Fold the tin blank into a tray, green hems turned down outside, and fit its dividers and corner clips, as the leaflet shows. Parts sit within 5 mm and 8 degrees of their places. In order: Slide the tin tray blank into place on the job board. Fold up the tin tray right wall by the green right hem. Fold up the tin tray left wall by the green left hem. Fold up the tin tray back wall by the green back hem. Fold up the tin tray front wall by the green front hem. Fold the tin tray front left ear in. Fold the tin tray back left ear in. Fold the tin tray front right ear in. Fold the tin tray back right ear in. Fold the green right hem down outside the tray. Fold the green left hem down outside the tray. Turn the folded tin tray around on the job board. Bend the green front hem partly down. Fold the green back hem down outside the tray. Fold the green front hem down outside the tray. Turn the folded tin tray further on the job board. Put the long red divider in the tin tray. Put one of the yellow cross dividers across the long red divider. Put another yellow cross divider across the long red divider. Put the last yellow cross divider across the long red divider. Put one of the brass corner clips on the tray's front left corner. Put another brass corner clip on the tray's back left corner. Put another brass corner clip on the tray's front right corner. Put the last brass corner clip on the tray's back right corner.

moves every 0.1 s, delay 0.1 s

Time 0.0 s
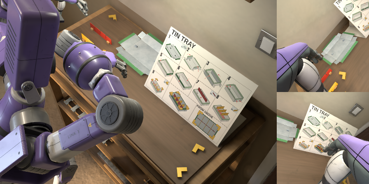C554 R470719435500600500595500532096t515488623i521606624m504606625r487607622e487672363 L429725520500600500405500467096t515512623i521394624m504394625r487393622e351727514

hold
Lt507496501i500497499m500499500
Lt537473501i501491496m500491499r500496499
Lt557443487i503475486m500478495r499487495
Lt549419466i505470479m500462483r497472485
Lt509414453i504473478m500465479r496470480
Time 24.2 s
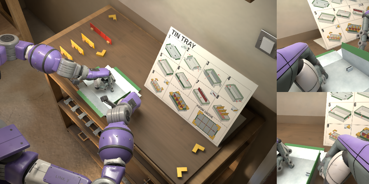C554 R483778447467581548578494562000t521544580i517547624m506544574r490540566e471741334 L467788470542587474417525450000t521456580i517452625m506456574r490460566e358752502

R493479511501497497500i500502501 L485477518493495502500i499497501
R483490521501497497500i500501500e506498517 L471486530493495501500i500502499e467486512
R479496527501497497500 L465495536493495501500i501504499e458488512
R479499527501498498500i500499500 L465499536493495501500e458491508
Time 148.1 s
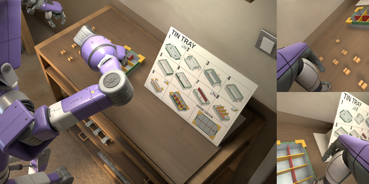C554 R476760484502600508600497508028t515517625i515577626m506543574r490540566e481707411 L403758546500600500409500458015t515474624i515432626m506457574r490460566e309727527

R500495482493488501500
R500497491497494501500
hold
hold
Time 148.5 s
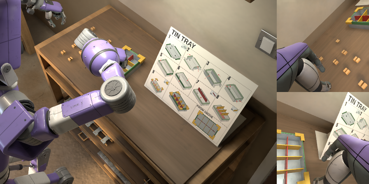C554 R476759478500600501597500522028t515517625i515577626m506543574r490540566e482706403 L403758546500600500409500458015t515474624i515432626m506457574r490460566e309727527

hold
L500500500
hold
hold
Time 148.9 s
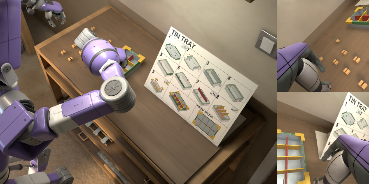C554 R476759478500600501598500522028t515517625i515577626m506543574r490540566e482706403 L403758546500600500409500458015t515474624i515432626m506457574r490460566e309727527

hold
hold
hold
hold
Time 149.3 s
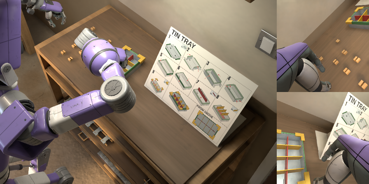C554 R476759478500600501598500522028t515517625i515577626m506543574r490540566e482706403 L403758546500600500409500458015t515474624i515432626m506457574r490460566e309727527

done
